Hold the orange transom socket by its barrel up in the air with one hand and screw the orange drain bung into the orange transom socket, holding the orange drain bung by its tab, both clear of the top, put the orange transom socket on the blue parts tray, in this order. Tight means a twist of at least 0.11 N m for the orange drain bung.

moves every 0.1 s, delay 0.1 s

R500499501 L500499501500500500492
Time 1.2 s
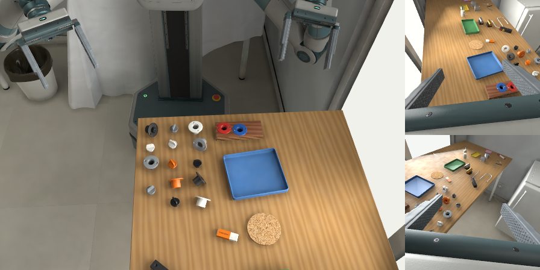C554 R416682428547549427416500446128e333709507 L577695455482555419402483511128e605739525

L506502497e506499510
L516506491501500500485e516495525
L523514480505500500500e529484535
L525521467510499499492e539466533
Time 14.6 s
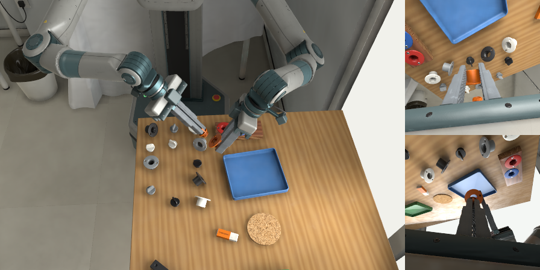C554 R504725416566572479545484588003e385693467 L515739411454588490488482402027e587715484

R508505498494495500500e497429492
R506508497497498500500e503449495
R504506498
hold
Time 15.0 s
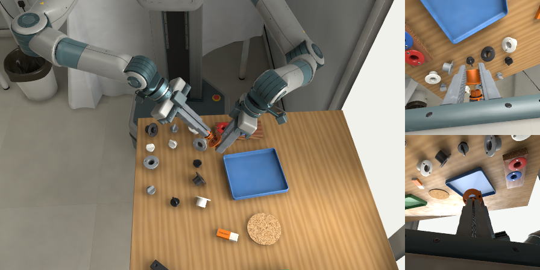C554 R507727415567571478541489590003e384673465 L515739411454588490488482402027e587716484

hold
hold
hold
R501501500502502499500
R504504499504504498500
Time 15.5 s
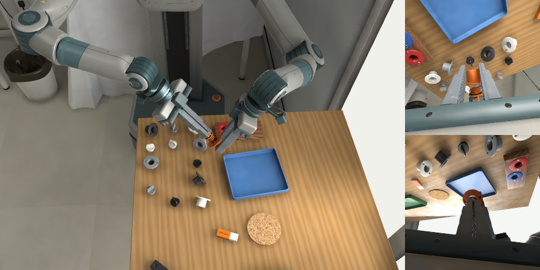C554 R507728414566571478542489590003e385673465 L515739411454588490488482402027e587716484

R506505499506506498500 L499499501
R506505499506507498500
R504504500
R502503500505505498500
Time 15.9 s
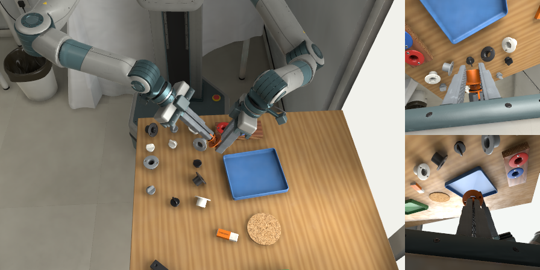C554 R509730414567571478547482586003e387675464 L515739411454588490488482402027e587716484

R501501500517518495500
R500500500531533490500
R500500500542545487500
R500500501546549486500e504501499
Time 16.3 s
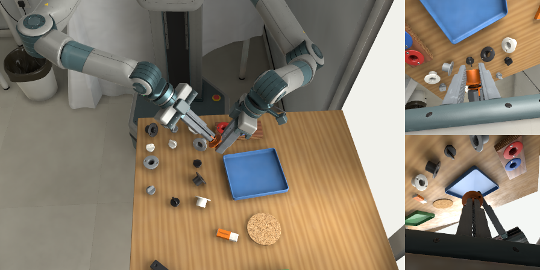C554 R509730413567571479560465572003e387675464 L515739411454588489488482402027e587716484

R499500500547550486500
R499500500548550486500
R499500501548551485500
R499500501548551485500
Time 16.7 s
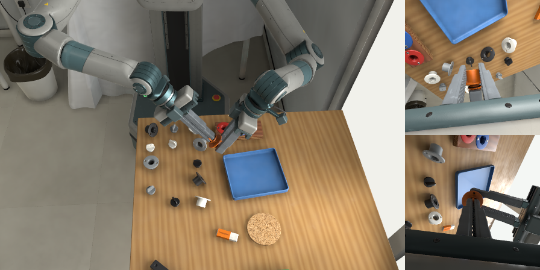C554 R510730413567571479573431499003e387675464 L515739411454588489489482402027e587716484

R499500501548551486500
R499500501548550486500e504501499
R499500501547550485500
R499500501547550485500
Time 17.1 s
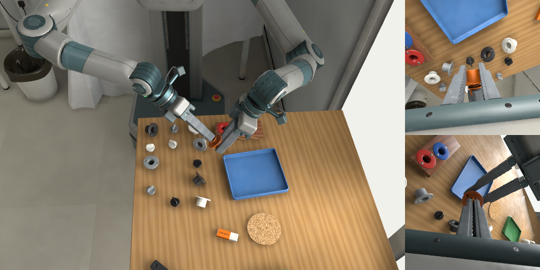C554 R509731413567571479529449419003e387675464 L515739411454588490489483402027e587715484

R499500501547550485500
R500500501547549486500e504501499
R500500501546549486500
R500499501545548486500
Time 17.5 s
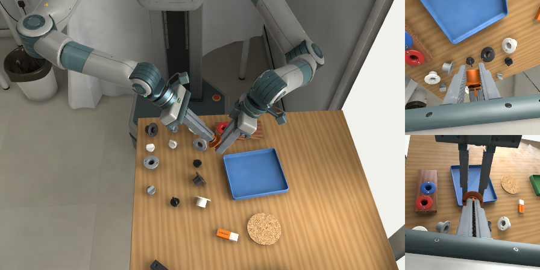C554 R509731413567571479475495403003e387676464 L515740411455588490489483402027e587715484

R500499501545548486500
R500499501545548486500
R500499501545548486500e504502499
R500500501546549486500
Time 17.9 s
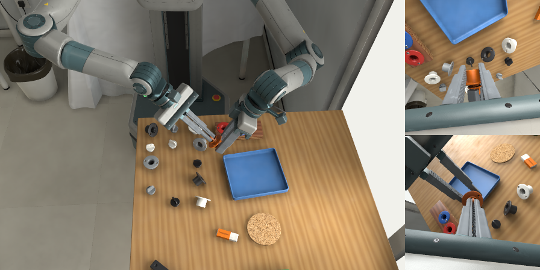C554 R510731414567571478429552453003e387675464 L515739411455588489488482402027e587715484

R500499501546549485500
R500500501547550485500e503499499 L499498502500500500500
R500499501547550485500
R500499501547550486500
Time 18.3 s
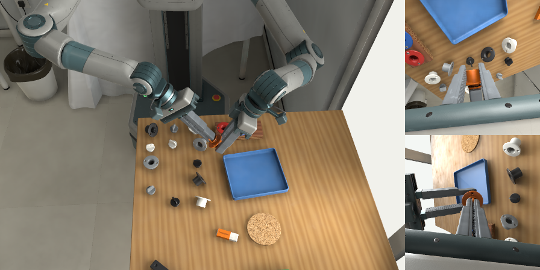C554 R510731414567571478436570532003e387674464 L515740411455589489488482402027e587716483

R500498501547550486500
R500499501547550486500
R500499500547551485500
R500499500541544487500
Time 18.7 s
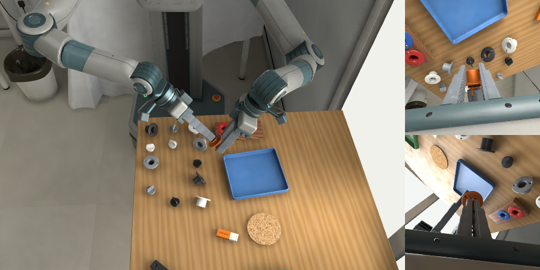C554 R510731414567571479486540591003e388674464 L515739411454588490488482402027e587716483

R500499500528531491500
R503499504517516495500e507488498
R504500505510509497500e514455498
R501499503507507498500e520433500 L498498501e496499499
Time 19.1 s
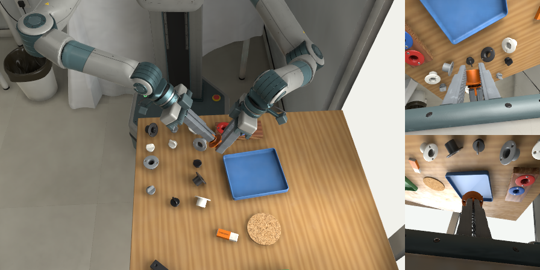C554 R510731414567571479522509597003e388674464 L515739411454588490488482402027e587716484

R499499501506508499500e523435502
R499500500507508499500e523455503
R499498499507508498500e518470503
R499498500506508498500
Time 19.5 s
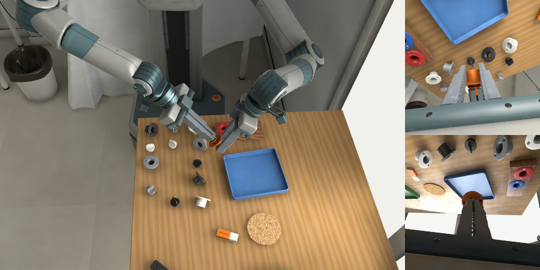C554 R510731414567571479531499595003e394652464 L516740411454588490488482402027e587716484

R499499501506507498500e514485501
R500499501506507498500
R500499501506507498500
R500499501506508498500
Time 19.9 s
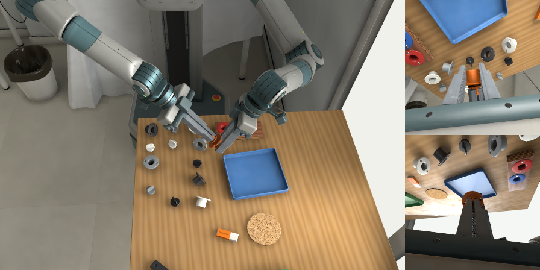C554 R510731413567571479539490592003e398645465 L515739411454588490488482402027e587716484

R500499501507508498500
R500499500506507499500
hold
R500499500501502500500
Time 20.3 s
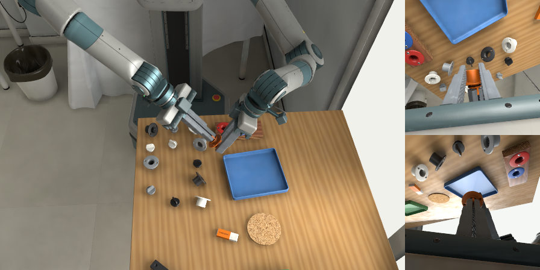C554 R510731413567571479547481586003e400641466 L515739411454588490488482402027e587716484

hold
hold
R500499501500500500531
hold
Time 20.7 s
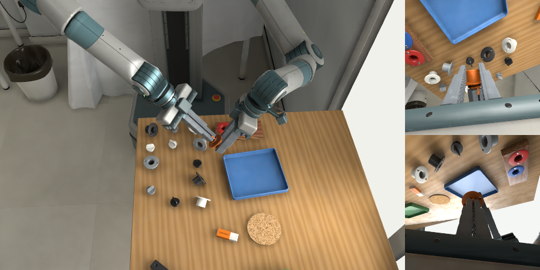C554 R510731413567571479548480585003e401641466 L515739411454588490488482402027e587716484

hold
R499499501
R499499501499500500500
R498498502488488504500
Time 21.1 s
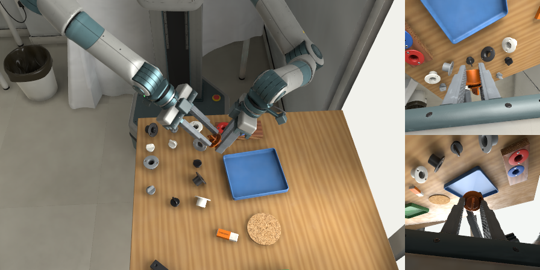C554 R510731413567571479548480585034e401641466 L515739411454588490488482402027e587716484

R498498502472471509500 L499499501501501500500
R497498502459457513500
R498499501453450514500 L499498501501501499500
R498499501452449514500 L499498501501501499500
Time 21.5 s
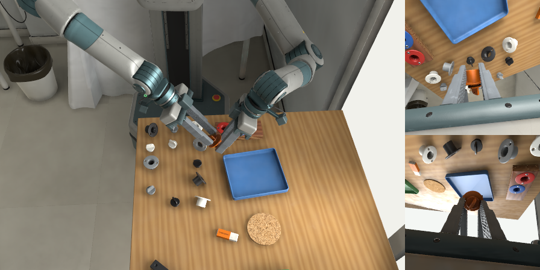C554 R510731413566572478516515598034e399643466 L515739411454588491488483402027e586716483

R499499501451449514500 L499498501501502499500
R499499501451449514500 L499499502
R499499502451449515500 L499499502501502500500
R499499501452449515500 L499499502501501500500
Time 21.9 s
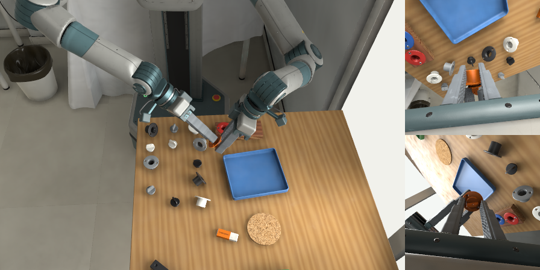C554 R510731413567571478448566555034e393654464 L515739411455589493485485402027e586715482

R500498502452449515500 L499499501502501500500
R499499501452450514500 L499499501501501499500
R499499501453450514500 L499499501501501499500
R499499501453451514500 L499498501501501499500
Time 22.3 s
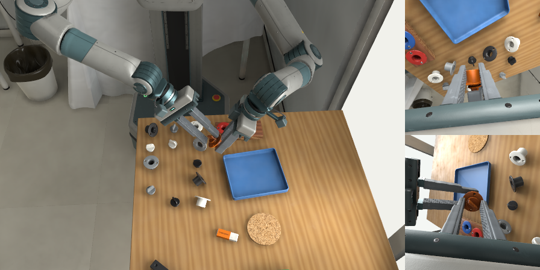C554 R510731413567571478426562474034e390661464 L515739411455589495484486402027e585714481

R500498502454451514500 L500498501501501500500
R500499502454451514500e497513500 L500499501501502500500
R499499502454451514500
R499499501454451514500 L499499501501501499500
